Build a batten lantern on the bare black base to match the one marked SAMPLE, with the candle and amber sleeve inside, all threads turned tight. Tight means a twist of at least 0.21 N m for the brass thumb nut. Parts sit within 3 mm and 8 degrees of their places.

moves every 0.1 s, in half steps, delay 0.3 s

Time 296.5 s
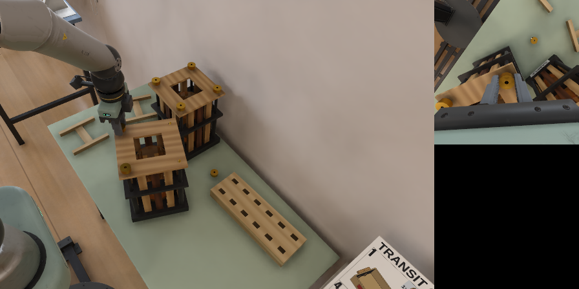C551 R444675405500600500528500596027e422554342

R498500502500606500500e486498504
R498500502502604500500
R498500502502592500500
R498500502500572500500
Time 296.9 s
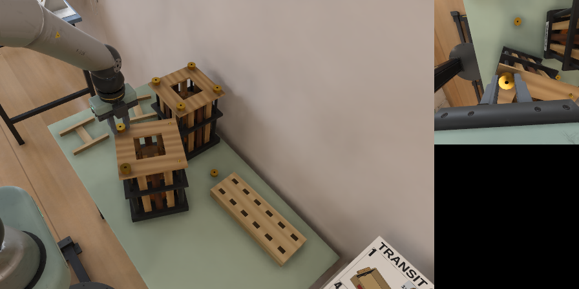C551 R444675405500600500590500544027e419554344

R498500502500540500500
R498500502500514500500
hold
hold
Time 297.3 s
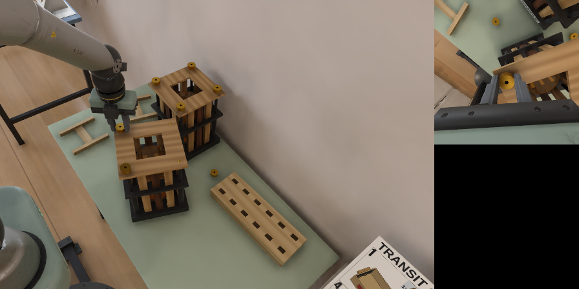C551 R444675405500600500600500492027e416553345

R500500500500500500500
hold
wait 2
R498500502500466500510
R498500502500434500500
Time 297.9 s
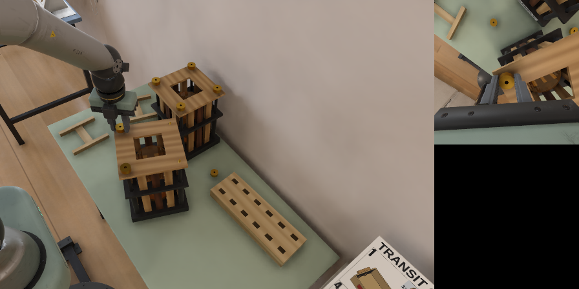C551 R444675405500600500600500490027e416553345

R500500500500412500500
R500500500500400500500
R500500500500396500500
R500500500500394500500
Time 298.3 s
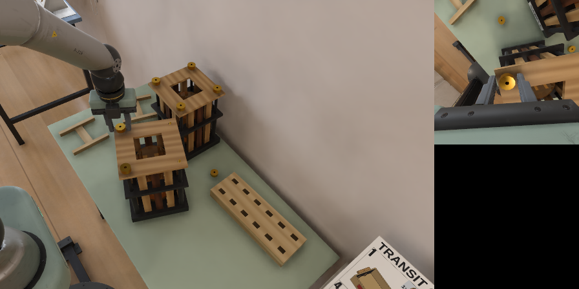C551 R443675405500600500591500542037e418554345

R500500498500392500500
R500500500500394500500
R500500500500394500500
R502500500500394500500e527504488
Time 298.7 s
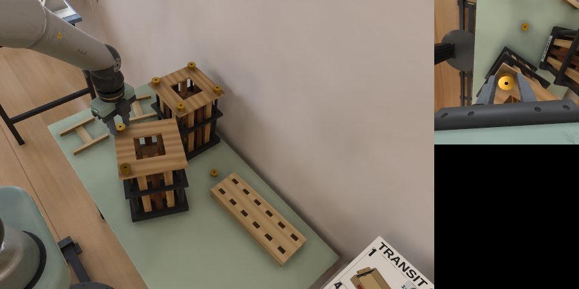C551 R443675405500600500540500592037e421554343

R500500500500394500500
R500500500500392500500
R500500500500394500500
R500500500498394500500
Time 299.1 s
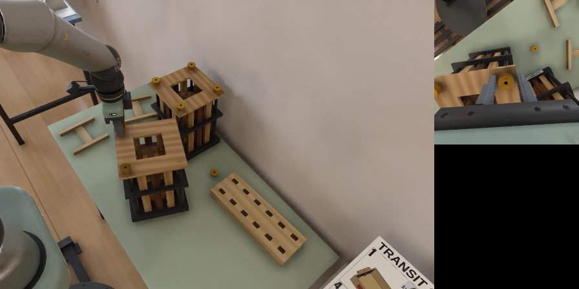C551 R444675405500600501460500592037e426554340

R500500500500394500500
R500500500500394500500
R500500498500394500500e532508487
R500500500500394500500
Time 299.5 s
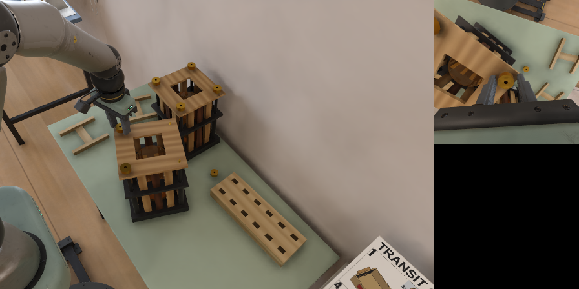C551 R443675405500600500406500533037e431555338

R502500500500394498500
R500500500500392498500
R500500500500394500500
R500502500500394500500e544520485
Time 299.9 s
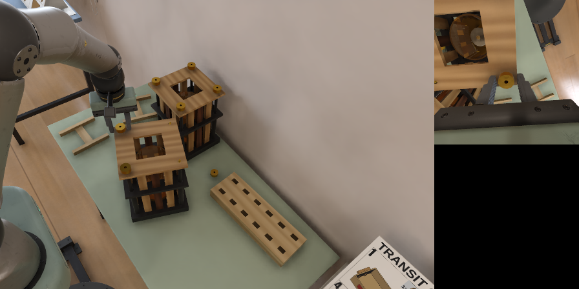C551 R444674405500600500412500453037e438557336

R500502500500394500500
R500500500500394500500
R500500500500394500500
R500500500500396500500
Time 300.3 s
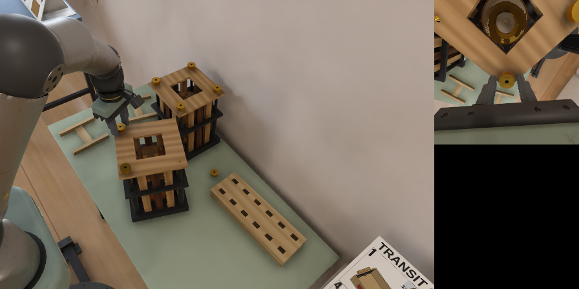C551 R443675405500600500474500403037e447561332

R500500500500410500500
R500500500500428500500
R500500500500458500500e523518495
R500500500500492500481
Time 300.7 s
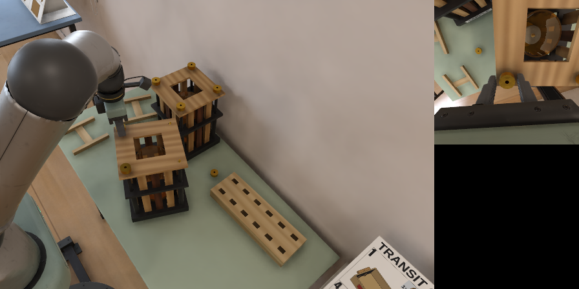C551 R444674405500600500549500413037e456567329

R500502500500530500500
R498500502500560500500
R498500502500586500500
R498500500500602500500
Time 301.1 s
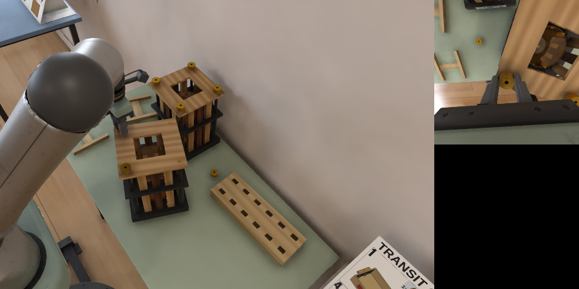C551 R444674405500600500556500417026e458568329

R498500502500606500500
R498500502500606500500
R498500502500608500500
R498500502500608500500e464484513
